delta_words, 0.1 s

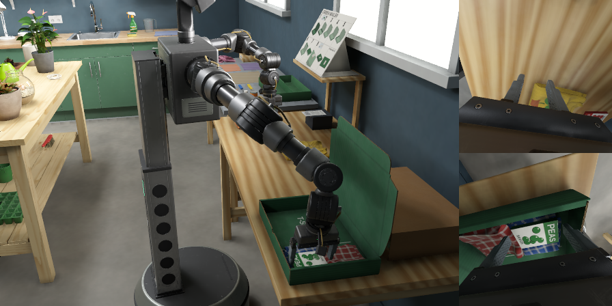R 218 791 1019, -5 97 25, -99 -1 -16, 106. L 183 726 2007, 2 99 -14, 99 0 16, 44. Base. Camera 1658, -1 41 91, 100 2 0

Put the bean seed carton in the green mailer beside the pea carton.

R up 23 away 4 tipaway 0 L right 0 B500500500
